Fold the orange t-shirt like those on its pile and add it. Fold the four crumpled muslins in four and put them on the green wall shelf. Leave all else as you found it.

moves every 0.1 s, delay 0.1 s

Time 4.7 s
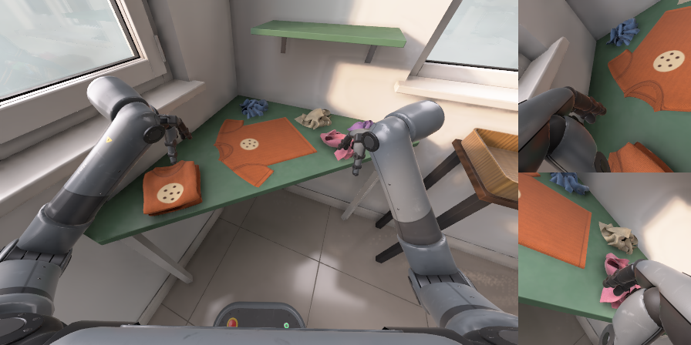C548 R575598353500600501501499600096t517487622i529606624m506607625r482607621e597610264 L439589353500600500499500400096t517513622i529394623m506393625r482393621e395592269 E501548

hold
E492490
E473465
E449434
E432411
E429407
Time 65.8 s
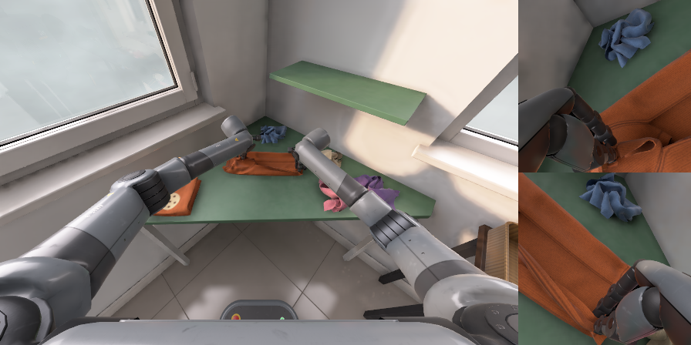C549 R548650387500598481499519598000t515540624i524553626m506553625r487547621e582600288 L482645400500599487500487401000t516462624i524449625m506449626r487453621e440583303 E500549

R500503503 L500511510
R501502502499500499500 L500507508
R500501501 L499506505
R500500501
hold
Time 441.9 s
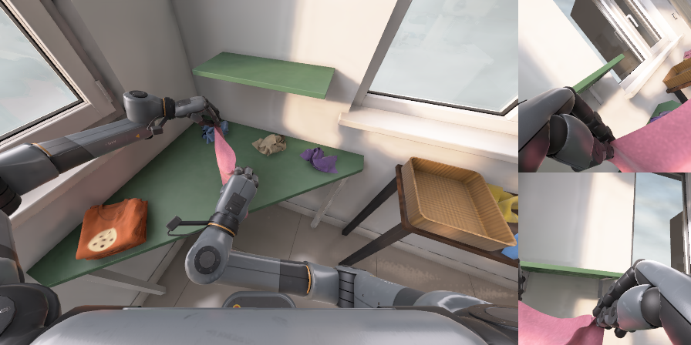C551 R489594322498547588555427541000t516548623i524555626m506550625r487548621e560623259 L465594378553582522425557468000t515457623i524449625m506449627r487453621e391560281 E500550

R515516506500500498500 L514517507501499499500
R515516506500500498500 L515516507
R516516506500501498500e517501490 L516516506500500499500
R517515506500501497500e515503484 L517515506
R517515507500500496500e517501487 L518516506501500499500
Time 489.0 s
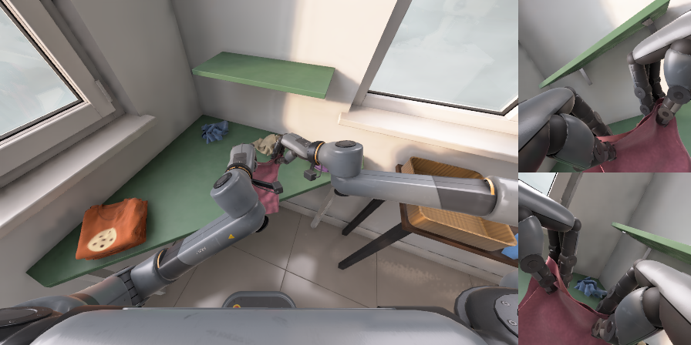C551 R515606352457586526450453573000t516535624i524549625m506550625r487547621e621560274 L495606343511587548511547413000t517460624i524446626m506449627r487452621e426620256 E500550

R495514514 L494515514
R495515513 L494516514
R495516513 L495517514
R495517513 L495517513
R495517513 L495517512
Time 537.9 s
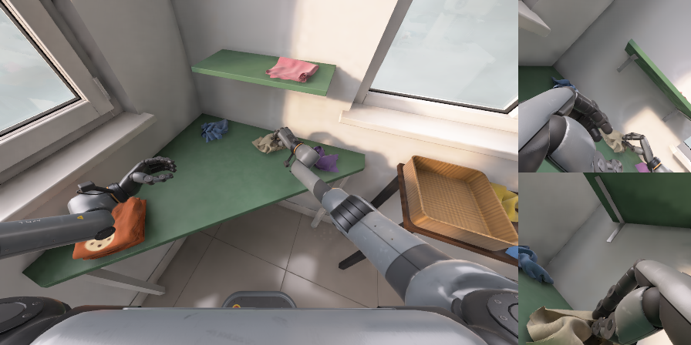C551 R520640418458564564464423553000t516537624i524549624m506549626r487547621e560600293 L429609338598509519520500402034t517479624i526429625m506428625r485428621e376545244 E500550

Rt504531486i499482492m500489494
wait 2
R499494498
R499488495
R499481491499500500500t504530486
R497474488498500500500
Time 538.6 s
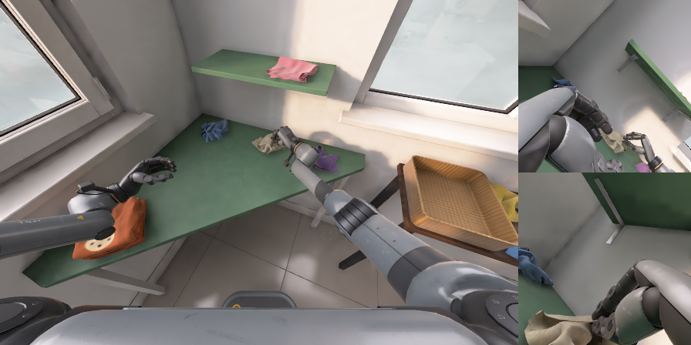C551 R520637416458565564464424554000t516538624i524548624m506549626r487547621e567603289 L429609338598509519519500402034t517479624i526429625m506428625r485428621e376545244 E500550

R495469485
R493467482499500499500
R491467480499500499500
R490468479499500500500
R490469477499500500500
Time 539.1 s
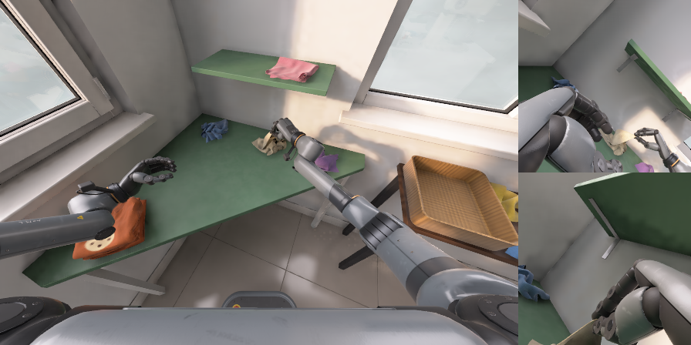C551 R517620407460567562464426556000t516538624i524548624m506549626r487547621e582605283 L429609338598509519519500402034t517479624i526429625m506428625r485428621e376545244 E500550

R489470476
R488471475499499499500
R487472474e524484500
R486472474499500500500e521485500
R485473474499500500500e516486501
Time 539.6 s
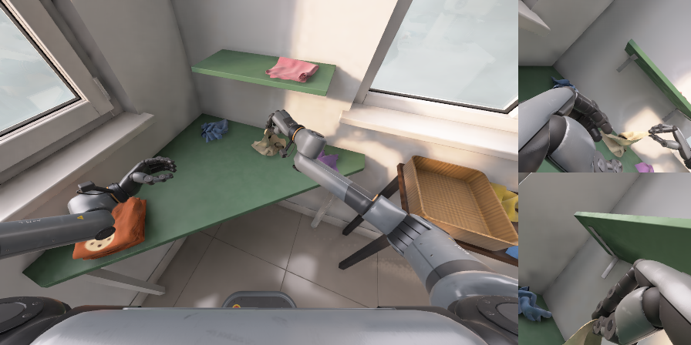C551 R511605394460568562463427557000t516538624i524548624m506549626r487547621e595599281 L429609338598509519519500402034t517479624i526429625m506428625r485428621e376545244 E500550

R484473475e513486503
R485472477499499499500e511485505
R485471479e508484507
R485470480
R484469482499500500500
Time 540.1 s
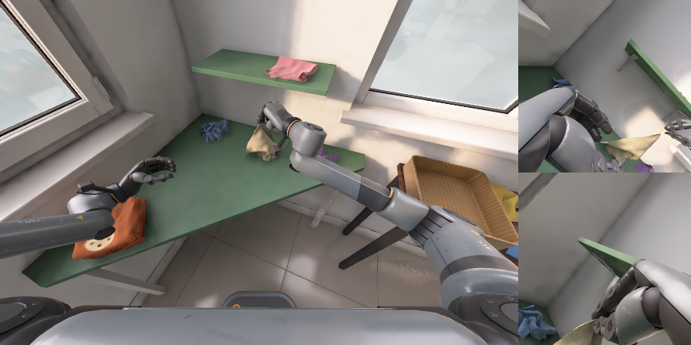C551 R502589381461569561462428558000t516538624i524548624m506549626r487547621e600591284 L429609338598509519519500402034t517479624i526429625m506428625r485428621e376545244 E500550

R483469483
R483469484499500499500
R483468485
R482467485e495480516
R482467485e494480516
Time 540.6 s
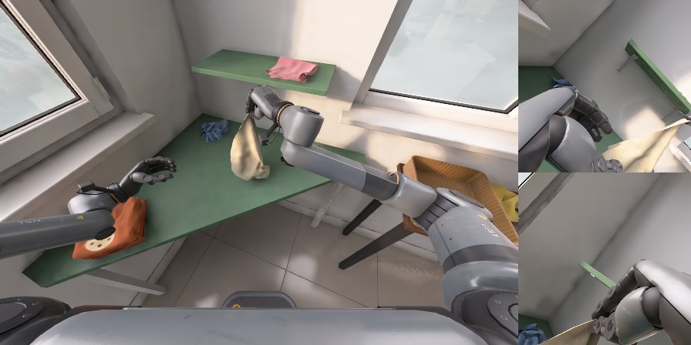C551 R493572372461570560462429559000t516538624i524548624m506549626r487547621e598582291 L429609338598509519519500402034t517479624i526429625m506428625r485428621e376545244 E500550

R483467486499500499500e492481516
R483467487e489482516
R483466488e487482516
R484466488e487482515
R486469489e488482513
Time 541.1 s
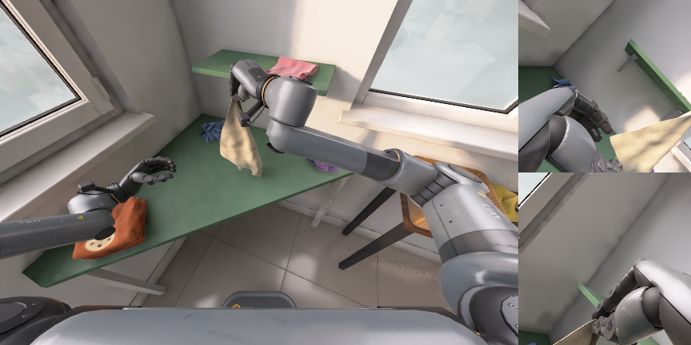C551 R484554365461571559462429560000t516538624i524548624m506549626r487547621e592572300 L429609338598509519520500402034t517479624i526429625m506428625r485428621e376545244 E500550

R489472491
R492479494
R495486496
R497493498
hold
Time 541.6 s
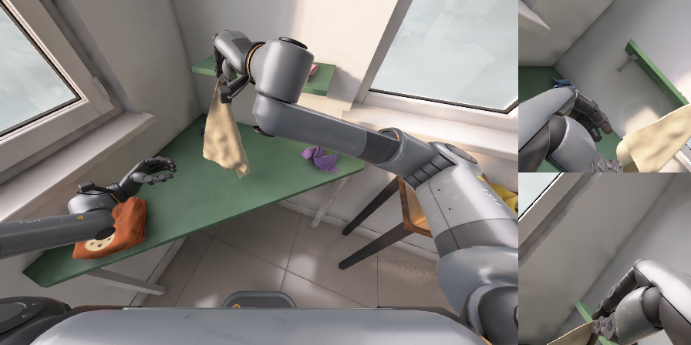C551 R479542361461571559462429559000t516538624i524548624m506549626r487547621e588566303 L429609338598509519520500402034t517479624i526429625m506428625r485428621e376545244 E500550

hold
R501500500
hold
hold
hold
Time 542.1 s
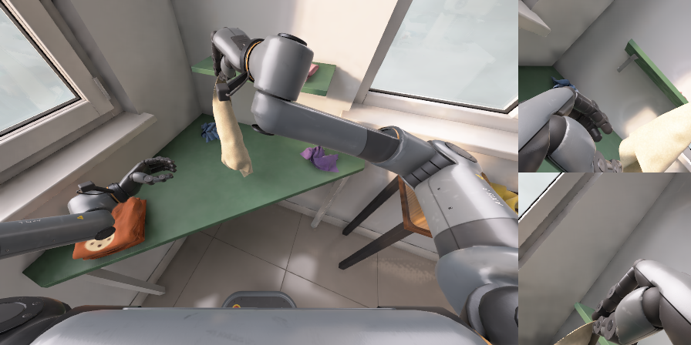C551 R479542361461571559462429560000t516538624i524548624m506549626r487547621e588566303 L429609338598509519519500402034t517479624i526429625m506428625r485428621e376545244 E500550

hold
hold
hold
hold
hold
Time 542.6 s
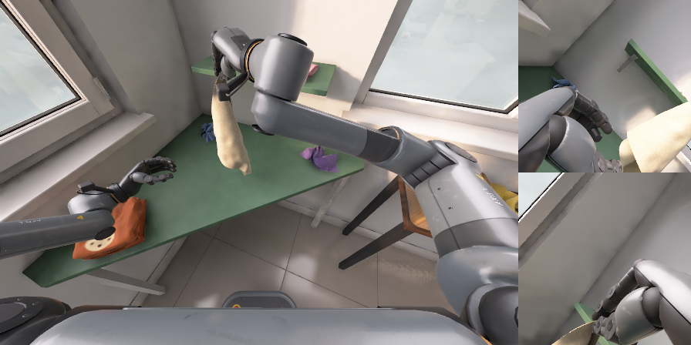C551 R479542361461571559462429560000t516538624i524548624m506549626r487547621e588566303 L429609338598509519520500402034t517479624i526429625m506428625r485428621e376545244 E500550

hold
hold
hold
hold
hold
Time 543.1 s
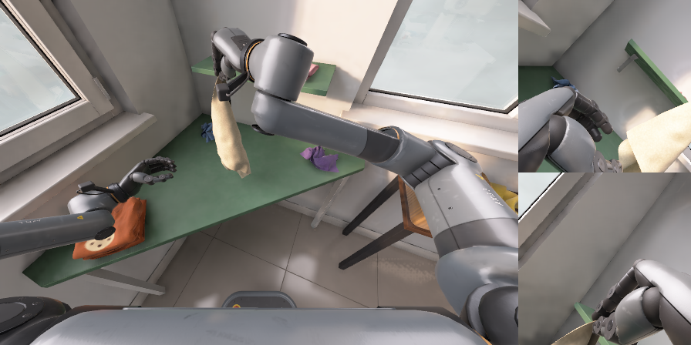C551 R479542361461571559462429560000t516538624i524548624m506549626r487547621e588566303 L429609338598509519520500402034t517479624i526429625m506428625r485428621e376545244 E500550

hold
hold
hold
hold
hold
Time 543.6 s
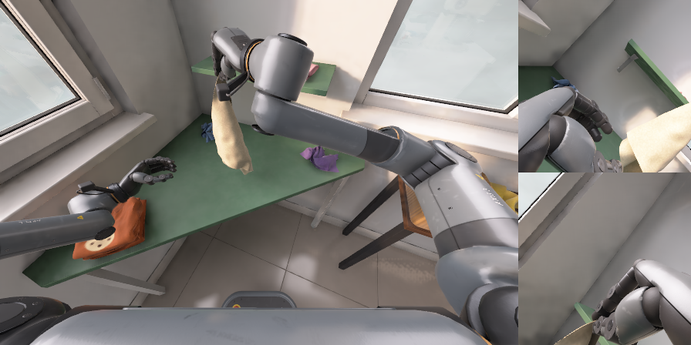C551 R479542361461571559462429560000t516538624i524548624m506549626r487547621e588566303 L429609338598509519520500402034t517479624i526429625m506428625r485428621e376545244 E500550

hold
hold
hold
hold
hold
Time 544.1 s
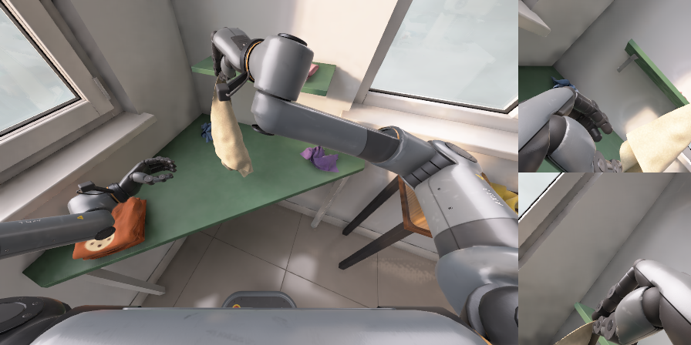C551 R479542361461571559462429560000t516538624i524548624m506549626r487547621e588566303 L429609338598509519520500402034t517479624i526429625m506428625r485428621e376545244 E500550

hold
hold
hold
hold
hold
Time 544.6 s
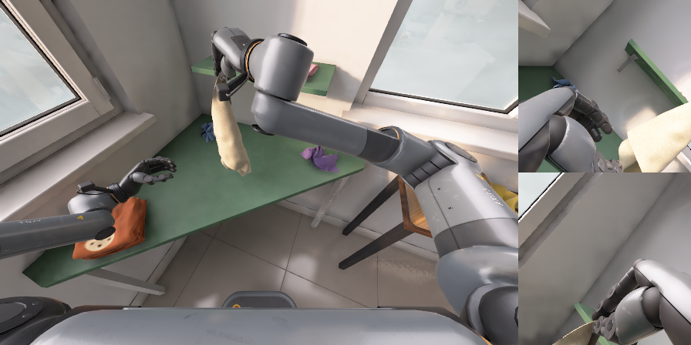C551 R479542361461571559462429560000t516538624i524548624m506549626r487547621e588566303 L429609338598509519520500402034t517479624i526429625m506428625r485428621e376545244 E500550

hold
hold
hold
hold
hold
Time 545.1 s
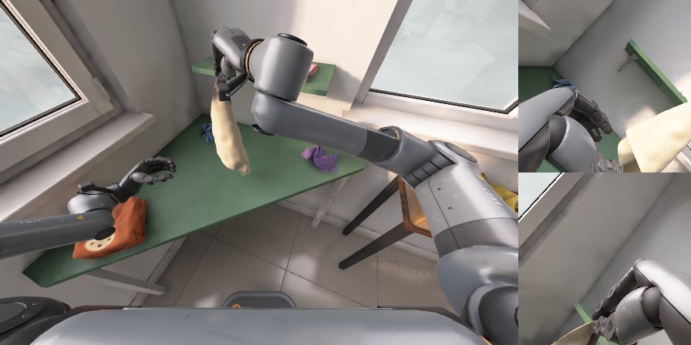C551 R479542361461571559462429560000t516538624i524548624m506549626r487547621e588566303 L429609338598509519520500402034t517479624i526429625m506428625r485428621e376545244 E500550

hold
hold
hold
hold
hold
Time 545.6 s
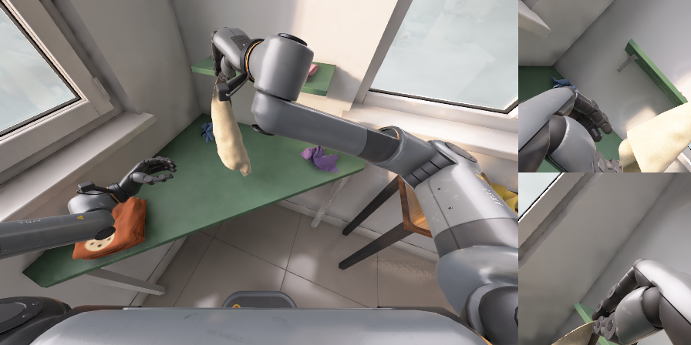C551 R479542361461571559462429560000t516538624i524548624m506549626r487547621e588566303 L429609338598509519520500402034t517479624i526429625m506428625r485428621e376545244 E500550

hold
hold
hold
hold
hold
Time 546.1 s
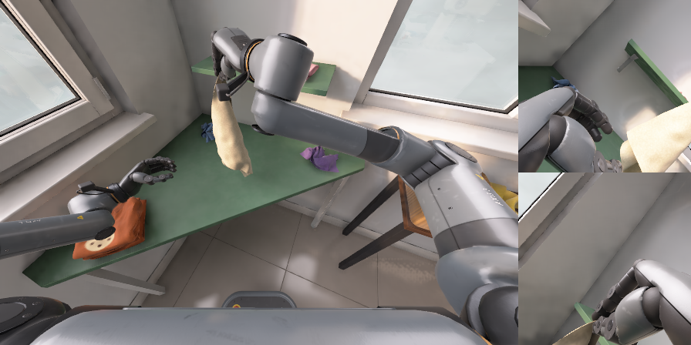C551 R479542361461571559462429560000t516538624i524548624m506549626r487547621e588566303 L429609338598509519520500402034t517479624i526429625m506428625r485428621e376545244 E500550

hold
hold
hold
hold
hold
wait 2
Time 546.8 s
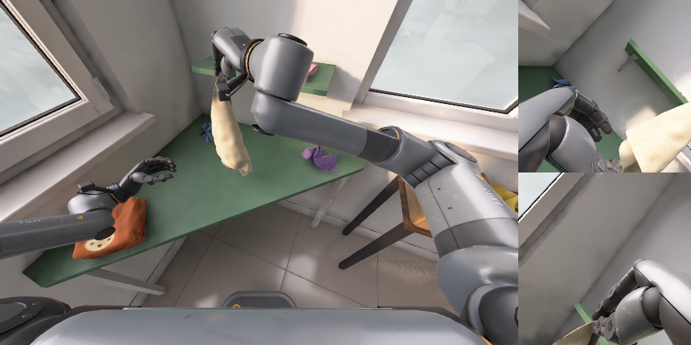C551 R479542361461571559462429560000t516538624i524548624m506549626r487547621e588566303 L429609338598509519520500402034t517479624i526429625m506428625r485428621e376545244 E500550

hold
hold
hold
hold
hold
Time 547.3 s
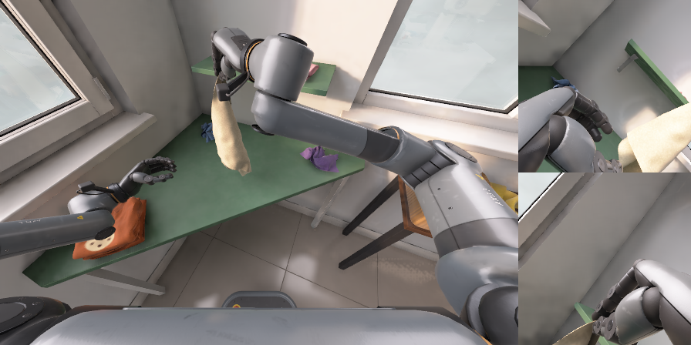C551 R479542361461571559462429560000t516538624i524548624m506549626r487547621e588566303 L429609338598509519520500402034t517479624i526429625m506428625r485428621e376545244 E500550

hold
R500499500500498500500
R500499500500496500500 L501500499
R500500501500494500500
R500500501500492500500 L502500499500499500500
R499499501500490500500 L502500499
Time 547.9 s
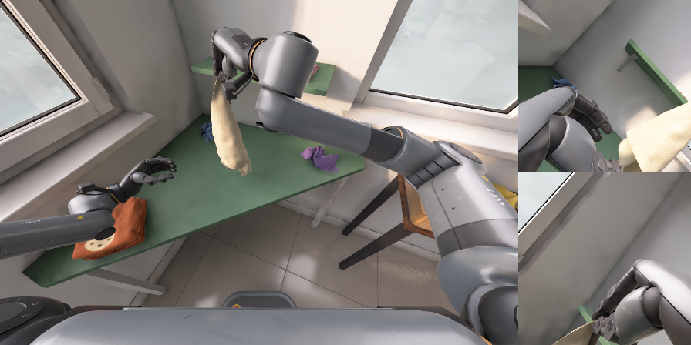C551 R479542361457571556456430556000t516538624i524548624m506549626r487547621e590566302 L429609338598509520520500402034t517479624i526429625m506428625r485428621e376545244 E500550

R499499501500489499500 L502500499500499500500
R499500501500488499500 L501500499
R499500501500488500500 L501500499500499500500
R500499501500488500500 L502500498
R499499501500487499500
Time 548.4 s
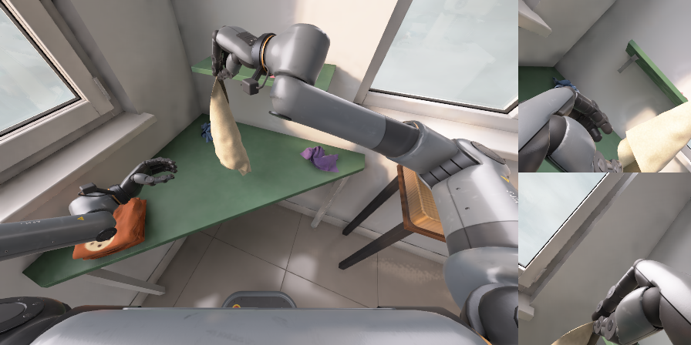C551 R478542361446571545444430545000t516538624i524548624m506549626r487547621e595562300 L430609337597509522522500402034t517479624i526429625m506428625r485428621e376544244 E500550

R499500501499487499500e508477498 L502499499500499500500
R499500502499488499500 L502500499
R499500501499488500500 L502500499
R499500501500487500500 L502500499
R500500501500487499500 L502500498500499500500
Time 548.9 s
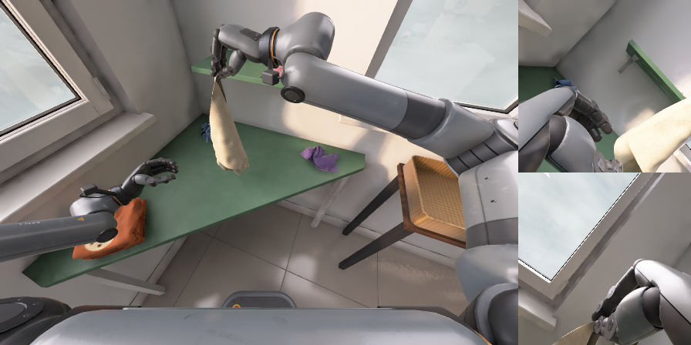C551 R476542362438572531434431531000t516538624i524547624m506549626r487547621e599549299 L431609337597509523523500403034t517479624i526429625m506428625r485428621e376544243 E500550

R500499502499488499500
R499498501499487499500e491497506 L501499499500499500500
R498499501500486499500 L501500499
R498499501500486500500 L502500499500499500500
R498499501500487500500 L502500499
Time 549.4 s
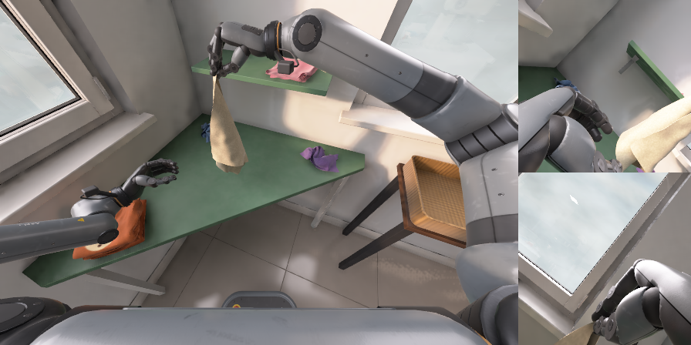C551 R476541362434573516428432515000t516538624i523547624m506549626r487547621e594550302 L432609336597509524524500403034t517479624i526429625m506428625r485428621e376543243 E500550

R498499501500487499500 L502500499
R499499501500487499500 L502500498500499500500
R499499501500487500500 L502500498
R498499502500487500500
R498499502499488499500 L502500499500499500500
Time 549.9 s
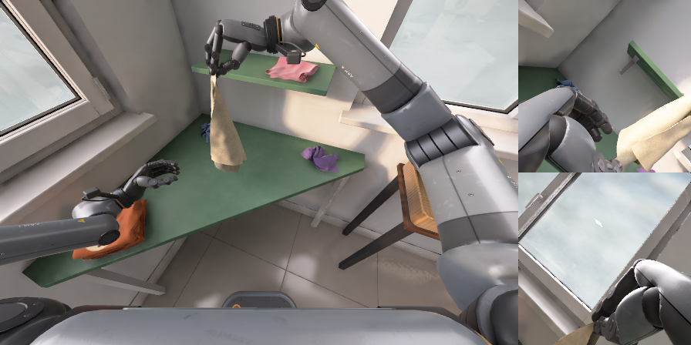C551 R475541363433574499426433497000t515539624i523547624m506549626r487547621e582555307 L433609335596509526526500403034t517479624i526429625m506428625r485428621e376543243 E500550

R498499502499488499500 L502500499
R498499502500488499500
R498499502500488499500 L502500499
R498498502500488500500 L502500498500499500500
R498499502500488500500
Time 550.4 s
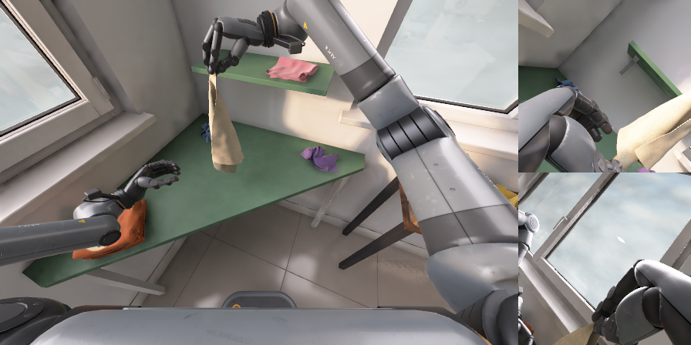C551 R474541363436575484428434481000t515539624i523547624m506549626r487547621e569553311 L434610335596509527527500404034t517479624i526429625m506428625r485428621e376543243 E500550

R499499502500490499500 L501500499500499500500
R499499501500491499500 L502500499
R499499501500493500500
R499499501500496500500
R499500500500498499500
